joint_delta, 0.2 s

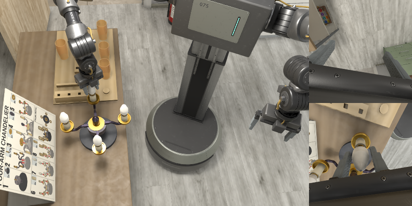R joints 97 62 -113 112 -73 -3 82, 436 -429 200, 0 0 -100, -83 55 0, 44. L joints 133 34 -123 105 -75 31 155, 506 291 444, 0 0 -100, 0 100 0, 110. Torso joints 899. Base. Camera 1109 33 1369, -52 -13 -85, -34 94 6

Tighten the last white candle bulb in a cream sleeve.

R516497479502508504215500 L501500500499499501499500 T499 B500500500
